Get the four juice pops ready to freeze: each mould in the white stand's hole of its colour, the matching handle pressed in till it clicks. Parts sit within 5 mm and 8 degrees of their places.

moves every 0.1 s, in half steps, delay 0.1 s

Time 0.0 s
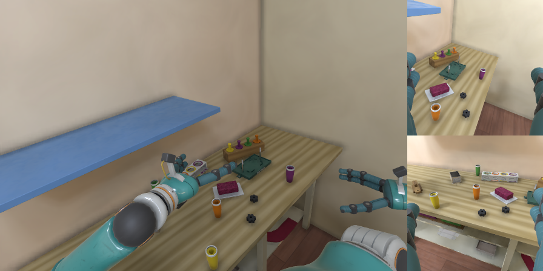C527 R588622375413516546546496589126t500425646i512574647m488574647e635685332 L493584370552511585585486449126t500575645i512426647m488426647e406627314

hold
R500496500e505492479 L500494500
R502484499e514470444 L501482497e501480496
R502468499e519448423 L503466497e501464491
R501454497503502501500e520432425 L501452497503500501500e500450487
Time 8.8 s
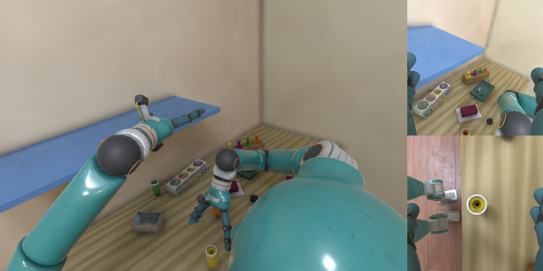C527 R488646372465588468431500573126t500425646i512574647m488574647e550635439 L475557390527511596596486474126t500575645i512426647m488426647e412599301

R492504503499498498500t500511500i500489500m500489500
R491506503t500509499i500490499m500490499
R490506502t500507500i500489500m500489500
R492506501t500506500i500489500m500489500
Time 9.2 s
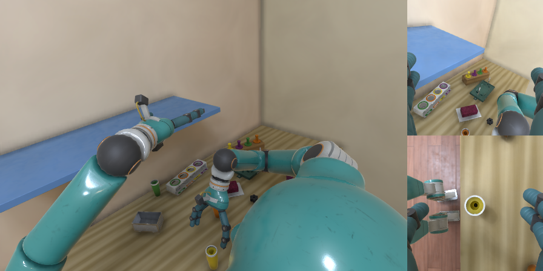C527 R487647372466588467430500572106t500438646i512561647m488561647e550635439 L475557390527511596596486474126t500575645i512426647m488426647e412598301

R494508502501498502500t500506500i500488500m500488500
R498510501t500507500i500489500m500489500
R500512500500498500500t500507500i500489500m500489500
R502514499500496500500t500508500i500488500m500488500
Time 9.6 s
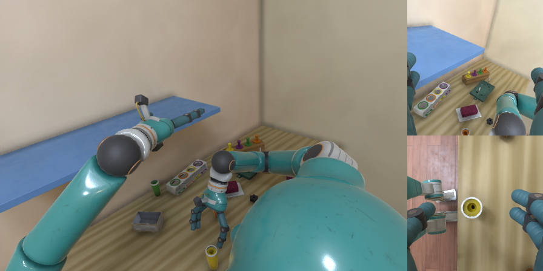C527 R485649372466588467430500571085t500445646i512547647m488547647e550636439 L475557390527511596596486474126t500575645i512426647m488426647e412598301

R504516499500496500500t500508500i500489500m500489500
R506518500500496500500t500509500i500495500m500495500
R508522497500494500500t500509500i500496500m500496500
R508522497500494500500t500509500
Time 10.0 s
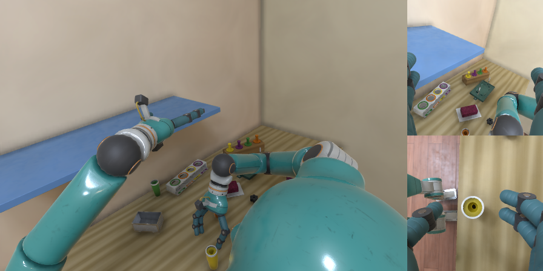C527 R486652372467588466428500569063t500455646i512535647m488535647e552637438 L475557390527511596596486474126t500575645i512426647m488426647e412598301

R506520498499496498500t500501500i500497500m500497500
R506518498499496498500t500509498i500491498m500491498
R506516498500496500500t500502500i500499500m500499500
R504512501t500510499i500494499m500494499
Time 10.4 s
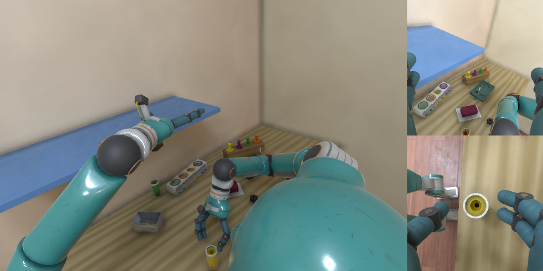C527 R488657372469588465425501566053t500462646i512532647m488532647e555640438 L475557390527511596596486474126t500575645i512426647m488426647e412598301

R502508499500498500500t500501501i500504501m500504501
R502506499
R500504500t500498500
Ri500502500m500502500
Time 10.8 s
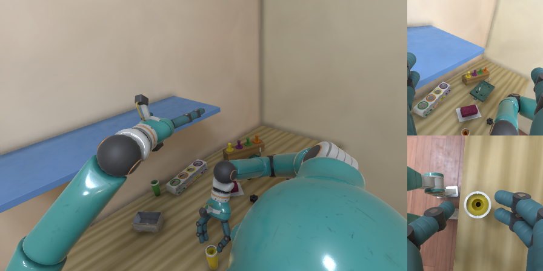C527 R488659372470588464424501565047t500467646i512531647m488531647e556640437 L475557390527511596596486474126t500575645i512426647m488426647e412598301

R500500500
hold
R500502500
R497512499
R495524498t500504500i500496500m500496500
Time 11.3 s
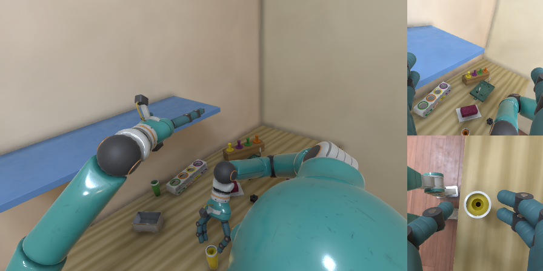C527 R488659372470588464424500565050t500466645i512533647m488533647e556641437 L475557390527511596596486474126t500575645i512426647m488426647e412598301

R497534499t500505500i500495500m500495500
R500538500i500495500m500495500
R502534499t500505500i500495500m500495500
R502526499t500505500i500495500m500495500
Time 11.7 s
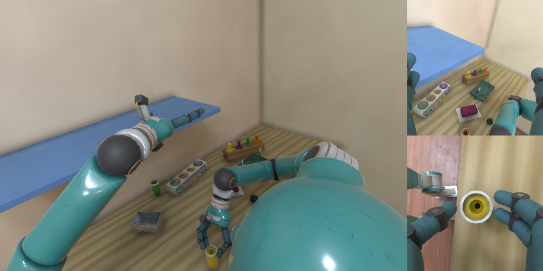C527 R487667371470588464424501565041t500471645i512529647m488529647e559644436 L475557390527511596596486474126t500575645i512426647m488426647e412599301

R500512500t500505500i500495500m500495500
Rt500505500i500495500m500495500
Rt500499500i500499500m500495500
R500502500t500503499i500497499m500498499
Rt500509497i500494498m500494498
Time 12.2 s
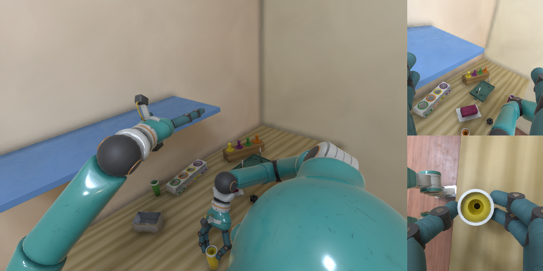C527 R487669371470588464424501565033t500474646i512525647m488524647e561645435 L475557390527511596596486474126t500575645i512426647m488426647e412598301

Rt500514495i500491497m500492497
R500500500t500511497i500493498m500494498
Rm500493498
R500498500
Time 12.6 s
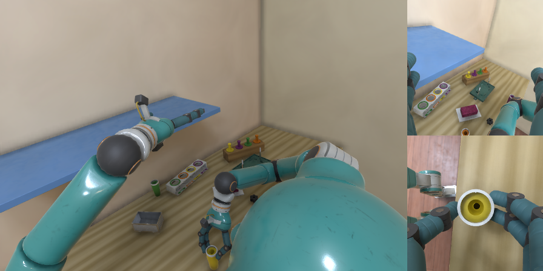C527 R488669371470588464424501565031t500476645i512524646m488523646e561645435 L475557390527511596596486474126t500575645i512426647m488426647e412599301

R500486500i500492498
R498468501
R497450503
R498442507500504500500t500510497
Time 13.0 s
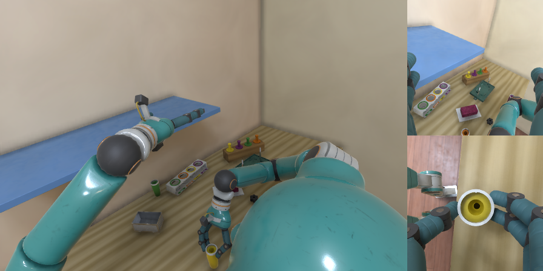C527 R487666371470588464424501565031t500475645i512524646m488523646e559644436 L475557390527511596596486474126t500575645i512426647m488426647e412599301

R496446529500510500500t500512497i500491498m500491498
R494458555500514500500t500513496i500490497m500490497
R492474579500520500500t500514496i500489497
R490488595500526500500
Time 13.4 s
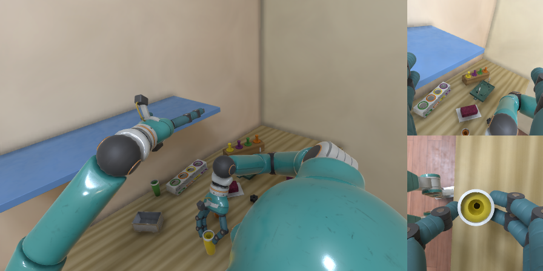C527 R487655378468588466428500570030t500476645i512524646m488523646e558638440 L475557390528511596596486474126t500575645i512426647m488426647e412599301

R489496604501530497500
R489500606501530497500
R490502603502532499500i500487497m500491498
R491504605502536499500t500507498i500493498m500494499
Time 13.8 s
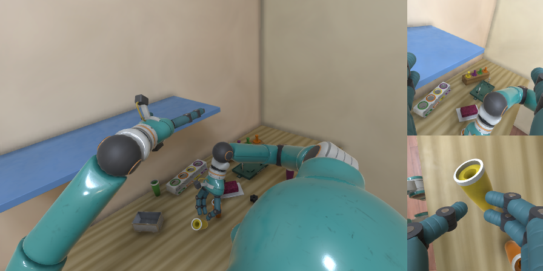C527 R484653399462589473444501583013t500486642i512517645m488516644e568633444 L475557390528511596596486474126t500575645i512426647m488426647e412599301

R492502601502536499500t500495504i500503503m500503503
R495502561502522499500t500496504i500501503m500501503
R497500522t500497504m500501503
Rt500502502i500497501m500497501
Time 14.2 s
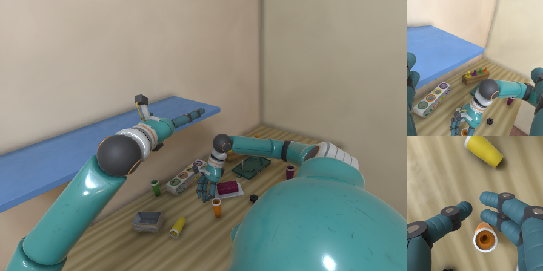C527 R482653418458589483464501593011t500487644i512514646m488514646e574630445 L475557390527511596596486474126t500575645i512426647m488426647e412599301

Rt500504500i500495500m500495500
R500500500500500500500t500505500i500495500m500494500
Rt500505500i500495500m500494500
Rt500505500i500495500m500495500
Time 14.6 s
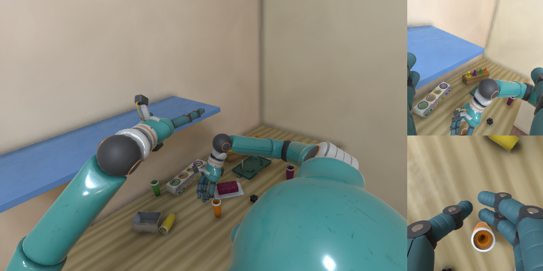C527 R482653419458589483464501593005t500489645i512511647m488511647e574630445 L475557390527511596596486474126t500575645i512426647m488426647e412599301

R496500499t500492500i500507500m500508500
R487500498499504498500t500482500i500517500m500518500
R476502498501510497500t500478500i500523500m500525500
R463502496502516495500t500474500i500527500m500528500
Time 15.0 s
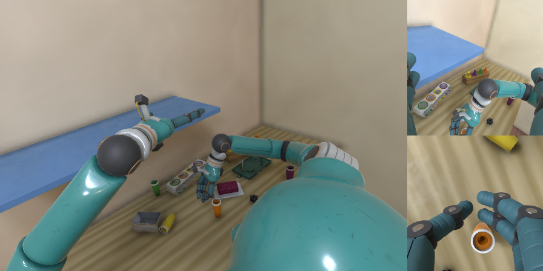C527 R481653418458589483465501594011t500485646i512513647m488513647e573630445 L475557390527511596596486474126t500575645i512426647m488426647e412598301

R454504495502522493500t500471500i500528500m500527500
R450504497501524491500t500470500i500530500m500529500
R452506496501526491500t500476499i500524499m500524499
R456508497502526493500t500485499m500515499
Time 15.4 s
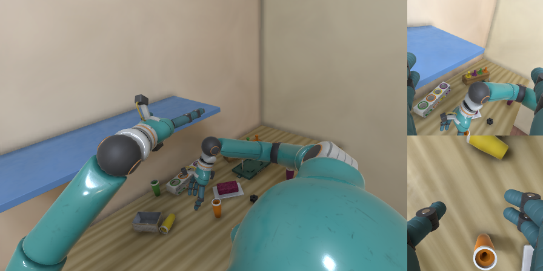C527 R471654418460591490480502598076t500452646i512546647m488546648e561630444 L475557390527511596596486474126t500575645i512426647m488426647e412598301

R458510496502526493500i500507499
R459512498501526491500
R459514498501526491500
R459516498499526492500
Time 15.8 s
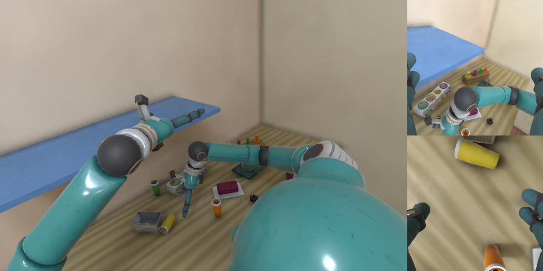C527 R462656417465593498499502600105t500438645i512560646m488560647e549631441 L475557390527511596596486474126t500575645i512426647m488426647e412598301

R460520500499526492500
R461528499499526492500
R464532500500526494500
R468540501498524494500
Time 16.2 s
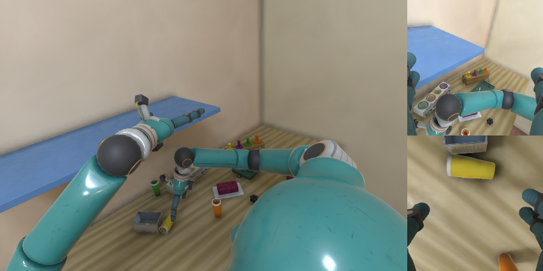C527 R453660417471596503519503598106t500438645i512561646m488560647e538631436 L475557390527511596596486474126t500575645i512426647m488426647e412598301

R475540502499518496500
R484532504
R492522501500502500500
R498510501
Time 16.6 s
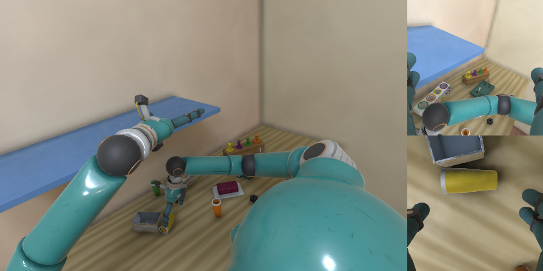C527 R448668418474597505532503595106t500438645i512561646m488560647e533634432 L475557390527511596596486474126t500575645i512426647m488426647e412598301

hold
hold
hold
R487508500500502500500t500501500i500499500
R476516498
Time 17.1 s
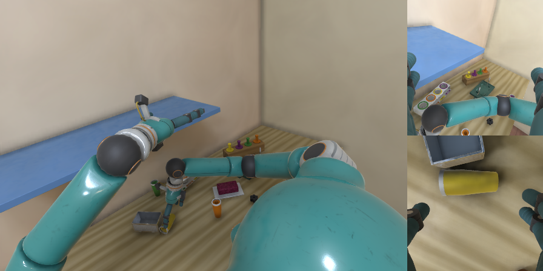C527 R448670418474597505532503595106t500438645i512561646m488560647e533634432 L475557390527511596596486474126t500575645i512426647m488426647e412598301

R469524496500502500500
R470532498500504500500
R480538499
R494538500t500504500i500495500m500496500
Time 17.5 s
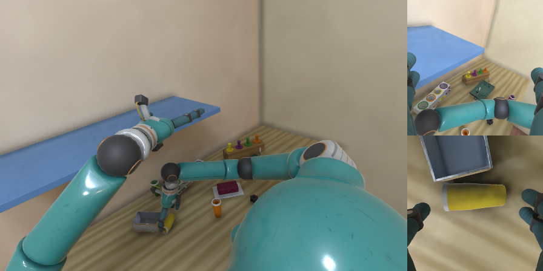C527 R442675417475597505534504594104t500438645i512560646m488560647e529635428 L475557390527511596596486474126t500575645i512426647m488426647e412598301

R500534500t500505500m500495500
R500524500i500494500e504504501
R501514502t500503500i500494500m500495500
R501504502t500502500i500494500m500495500
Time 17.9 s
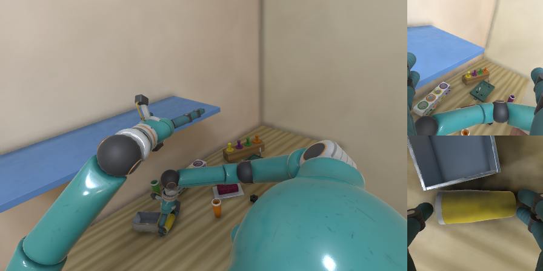C527 R441682417475597505534504594096t500443645i512555646m488556647e529637427 L475557390527511596596486474126t500575645i512426647m488426647e412599301

Rt500502500i500494500m500495500
Rt500503500i500494500m500495500
Rt500504500i500494500m500495500
Rt500504500i500494500m500495500
